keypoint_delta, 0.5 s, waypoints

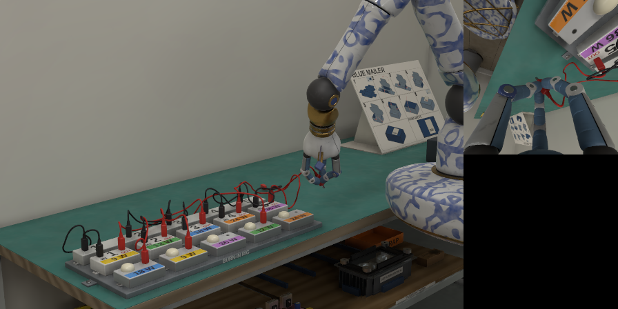R 210 493 1728, 4 90 44, -77 -25 58, 3, tips 0 -6 144, 11 3 145, -11 3 145. Base. Camera 599, 0 24 97, 100 2 0

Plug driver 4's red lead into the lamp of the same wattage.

R485532432414485520426459534t500509495i472491480m528491480 B500500500
